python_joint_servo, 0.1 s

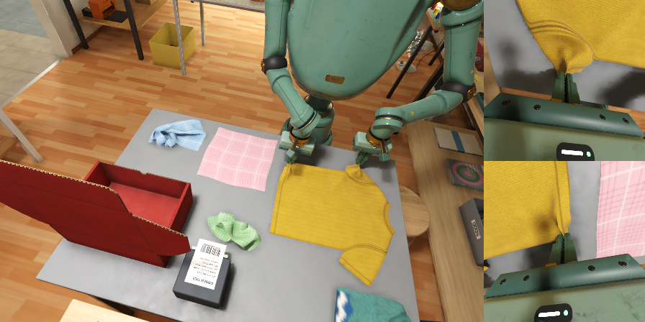R joints 3 -3 -28 92 138 118 169, 315 -73 28, -3 0 -100, -1 -100 1, 3. L joints 9 34 -51 112 63 -109 89, 263 173 46, -3 0 -100, 0 -100 0, 3. Torso joints 447. Base. Camera 959 -156 784, -61 -9 -79, -23 97 6
right.servo_j([0.060, -0.054, -0.496, 1.613, 2.413, 2.064, 2.947])
right.gripper.move(0.003)
left.servo_j([0.166, 0.591, -0.886, 1.957, 1.093, -1.907, 1.547])
left.gripper.move(0.003)
torso.move(0.447)
base.move(0.000, 0.000, 0.000)

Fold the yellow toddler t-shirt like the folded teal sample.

right.servo_j([0.025, -0.055, -0.496, 1.610, 2.426, 1.977, 2.993])
right.gripper.move(0.001)
left.servo_j([0.118, 0.593, -0.910, 1.924, 0.968, -1.789, 1.498])
left.gripper.move(0.000)
